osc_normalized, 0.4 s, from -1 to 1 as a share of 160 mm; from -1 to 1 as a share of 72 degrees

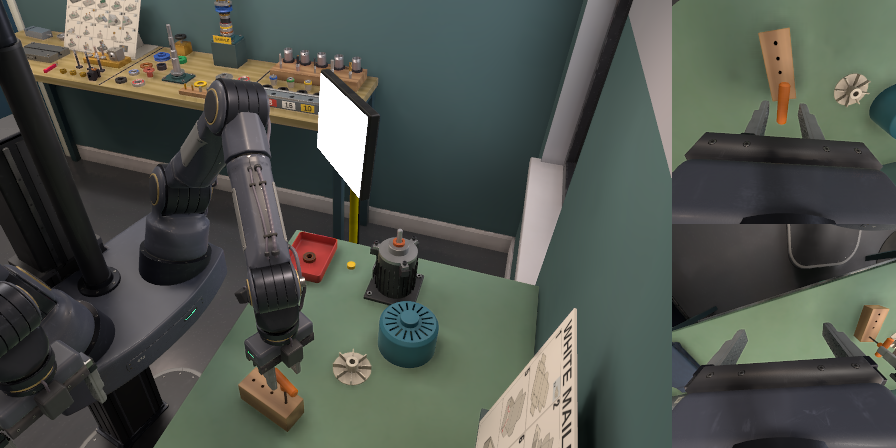R 318 -290 1082, 0 0 -100, 0 100 0, 110. L 472 7 957, 0 1 -100, 30 95 1, 42. Camera 841 -414 1751, -41 66 -63, 85 52 0

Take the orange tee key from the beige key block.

[0.000, 0.000, 0.000, 0.000, 0.000, 0.000, -1.00, -0.002, -0.001, -0.243, 0.000, 0.000, 0.000, 0.24]
